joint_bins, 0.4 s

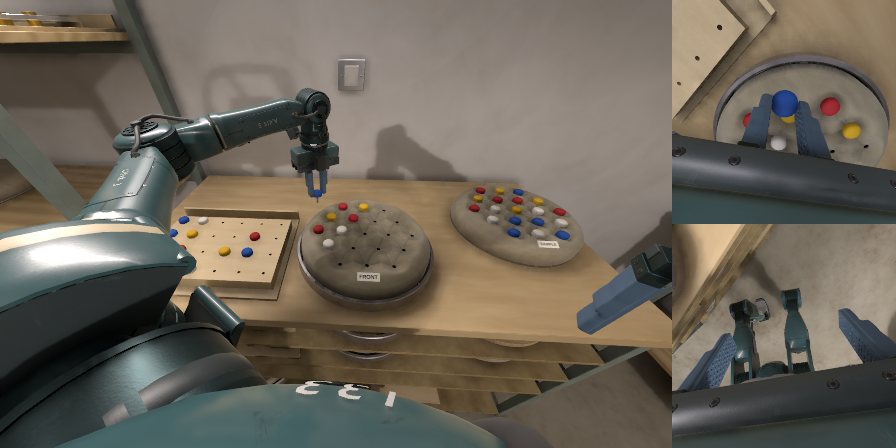R joints 119 44 -87 122 -60 98 -99, 323 -141 272, 0 0 -100, 0 -100 0, 110. L joints 94 63 -88 84 -89 97 -91, 491 406 150, -1 0 -100, 92 -39 -1, 26. Torso joints 356. Base. Head 36 40. Camera 98 51 474, 62 45 -64, 59 -80 0

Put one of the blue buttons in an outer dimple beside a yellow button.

129 128 129 127 129 129 128 255 134 70 118 82 133 123 139 0 125 128 128 128 128 128
